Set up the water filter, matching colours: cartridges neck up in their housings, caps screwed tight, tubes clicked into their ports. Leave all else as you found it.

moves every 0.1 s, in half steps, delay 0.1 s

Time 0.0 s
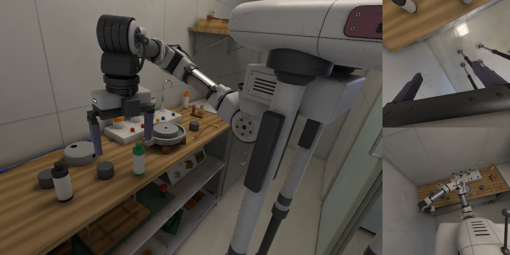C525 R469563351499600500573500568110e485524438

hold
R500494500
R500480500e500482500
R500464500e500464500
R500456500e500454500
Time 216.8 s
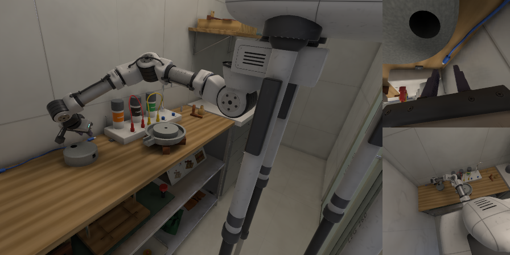C525 R389617456498574567400496502032e464534450

hold
R500510514
R501520530
R499534546
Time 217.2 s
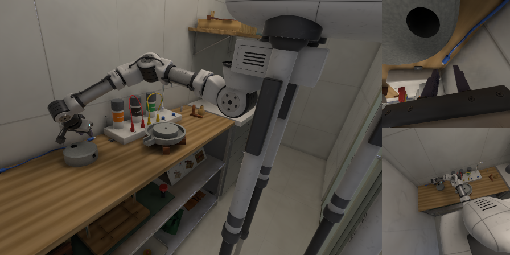C525 R389618458498574567400496502032e464534451

R499542548
R497544534e506544514
R496538514e504540508
R496528502e496526500
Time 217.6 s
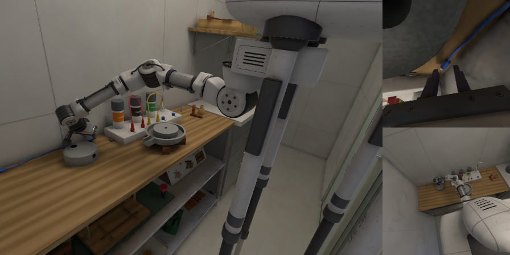C525 R389626465498574567400496502032e466540454

R498518500500500500500
hold
hold
hold
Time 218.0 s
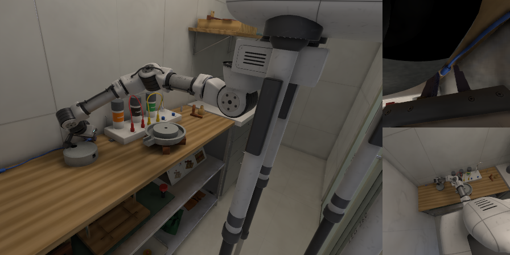C525 R388629466499575566400496502032e465544454

R502506498502500500468
hold
hold
hold
hold
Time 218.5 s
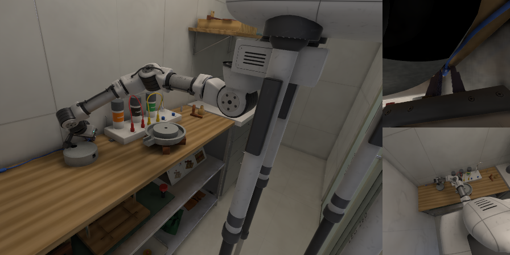C525 R388629466499575566400496502013e465544454

hold
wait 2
R506488494500498500500
R510468488498498498500
R514438478486500498500
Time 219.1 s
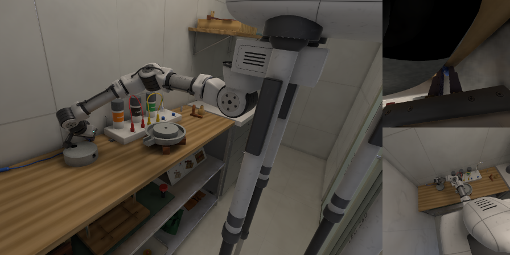C525 R389628465498575566400496502013e466542455

R515416470472502497500e529440533
R517404464462502495500e537438539
R517404462458500495500e539442537
R517402462460500495500
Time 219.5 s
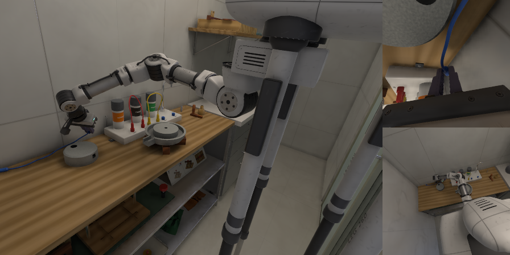C525 R392613460500584554400498503013e471533460

R519400466462500497500
R519398470466500499500
R522400474468500499500e536458523
R522398478472500501500e536456519
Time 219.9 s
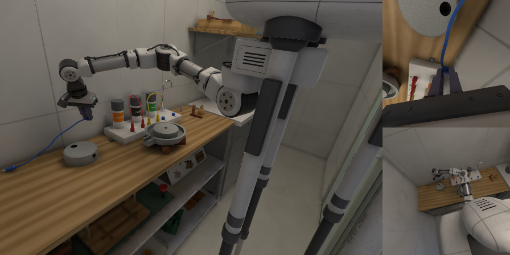C525 R396594453502595530400501502013e479524467

R524396482476498502500e536460519
R526398486478498502500e538464519
R530400485478498504500e540464519
R540404489480498504500e548466523
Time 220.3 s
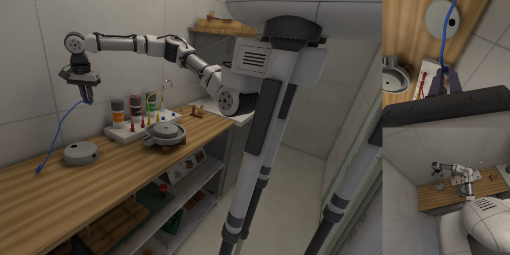C525 R401573449500599513400500501013e486516471

R550410493480498506500e558468527
R562418499482496506500e569478535
R572426503486496508500e571500543
R580434507488496508500e577510547
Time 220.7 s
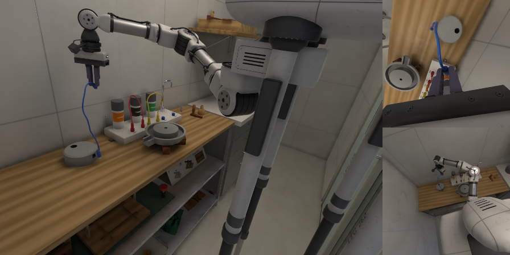C525 R410554447496600500400496499013e498509476

R586442510490496508500e585502540
R588446516490496508500e593498536
R590450518490494510500e597500532
R591458528490494510500e601510530
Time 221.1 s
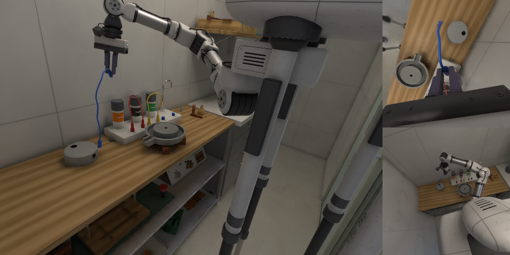C525 R430541450489599492401488496013e520510486

R589466536492494512500e603520528
R587476548492496512500e608518520
R583482559492496512500e608524516
R581492565492494512500e602538512
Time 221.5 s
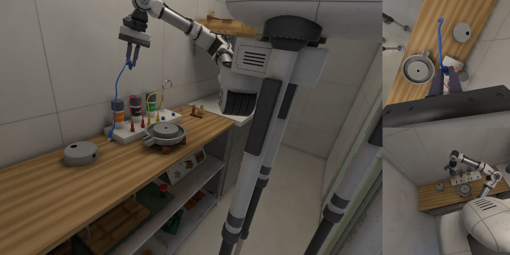C525 R447534458480597486402479494013e542513491

R577496569492494512500e592552510
R575502571494494512500e586556506
R573500573494494512500e584554500
R573502573494494514500e576556497
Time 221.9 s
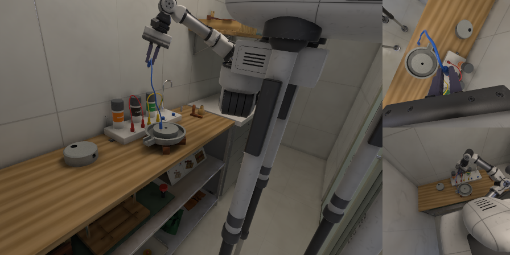C525 R463533472472594480405470491013e560524492

R573504573492494512500e578544489
R571506575492496512500e572538485
R571510575490496512500e574518477
R569514575490496512500e562524479
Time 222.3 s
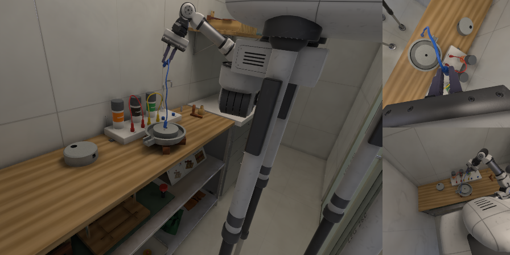C525 R476534485466591475408462489013e571531490

R567516577490496512500e552528481
R565520577488496512500e544518481
R563522577488496512500e534516485
R563522577488496512500e524520490
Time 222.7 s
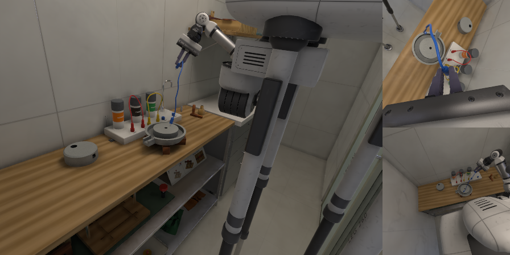C525 R491538502458584466413452490013e585537485

R563524577488496512500e518510492
R561532575488496510500e512510494
R557540571488496510500e504522498
R551556565486498510500e494536506
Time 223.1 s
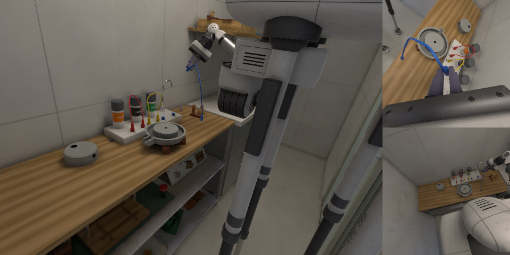C525 R503543518452577457417444492013e587540484

R545568561486500508500e498528504
R535580553486502506500e498520502
R523584550486506506500e492524504
R505590544484512504500e482544508
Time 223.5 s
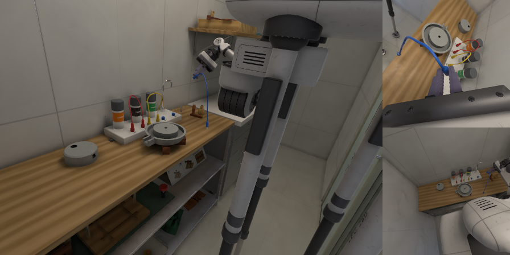C525 R512557530448569450421439498013e586546485

R485592540480516502500e472548511
R465592533478522498500e468548513
R448588527478526496500e466546513
R440584525478528496500e466546509
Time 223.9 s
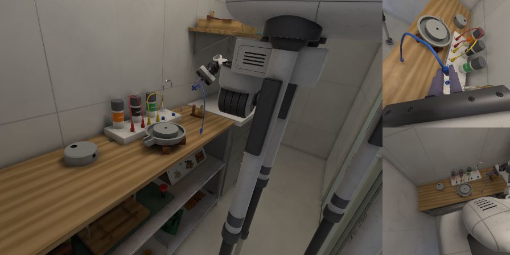C525 R508575538441561447423439516013e580556487

R438582523478528494500e464542509
R440576523476532488500e466536507
R444566521474534482500e468530505
R452552519474536476500
